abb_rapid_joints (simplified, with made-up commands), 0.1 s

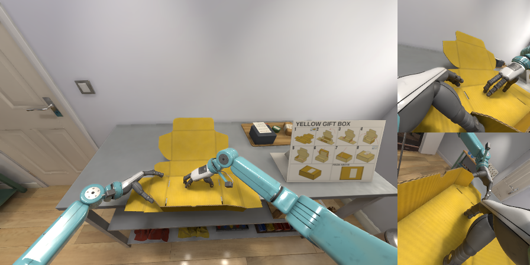R joints 40 16 -49 80 64 -67 -50, 451 -22 14, 4 2 -100, 6 100 3, 96, tips 16 -13 122, 21 106 124, 4 107 125. L joints 8 34 -16 91 95 -46 -2, 436 165 50, -14 -84 -52, -99 16 0, 96, tips 15 14 122, 21 -106 124, 4 -106 126. Torso joints 385. Base. Camera 127 -5 602, 77 -4 -63, -5 -100 0
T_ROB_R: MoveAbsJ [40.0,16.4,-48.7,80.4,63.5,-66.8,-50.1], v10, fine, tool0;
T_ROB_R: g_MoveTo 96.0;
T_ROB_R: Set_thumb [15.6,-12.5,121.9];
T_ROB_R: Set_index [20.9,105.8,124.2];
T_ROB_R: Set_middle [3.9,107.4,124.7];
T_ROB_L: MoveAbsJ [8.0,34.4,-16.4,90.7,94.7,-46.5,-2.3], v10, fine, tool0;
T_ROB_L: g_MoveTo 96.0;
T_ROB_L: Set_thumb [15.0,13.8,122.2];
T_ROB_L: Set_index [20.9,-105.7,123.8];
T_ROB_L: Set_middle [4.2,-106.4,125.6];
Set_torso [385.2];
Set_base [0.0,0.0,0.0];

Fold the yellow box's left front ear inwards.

T_ROB_R: MoveAbsJ [39.7,15.8,-49.5,78.2,63.4,-66.7,-51.3], v100, fine, tool0;
T_ROB_R: g_MoveTo 88.8;
T_ROB_R: Set_thumb [13.8,-7.1,122.9];
T_ROB_R: Set_index [21.3,105.8,124.2];
T_ROB_R: Set_middle [6.0,103.2,126.3];
T_ROB_L: MoveAbsJ [10.5,30.9,-20.1,91.4,88.8,-43.2,0.8], v300, fine, tool0;
T_ROB_L: g_MoveTo 95.6;
T_ROB_L: Set_thumb [15.1,12.3,122.6];
T_ROB_L: Set_index [21.1,-106.1,124.4];
T_ROB_L: Set_middle [4.2,-106.6,125.6];
Set_base [0.1,-0.1,0.0];
